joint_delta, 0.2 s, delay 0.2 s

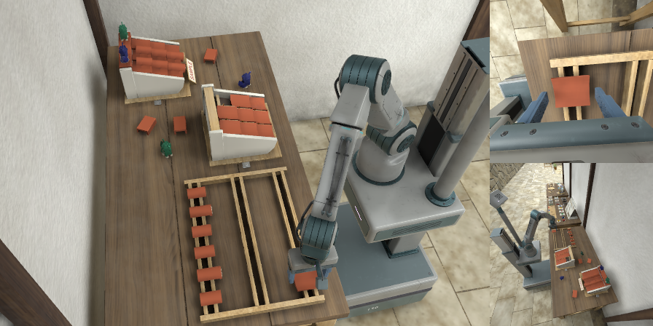R joints -21 29 29 107 -17 49 151, 409 332 51, -1 0 -100, 100 -5 -1, 80. Torso joints 409. Base. Camera 690 795 1169, -14 -60 -79, -97 23 1

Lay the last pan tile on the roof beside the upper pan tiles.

R501518502509481476515500 T501 B500500500
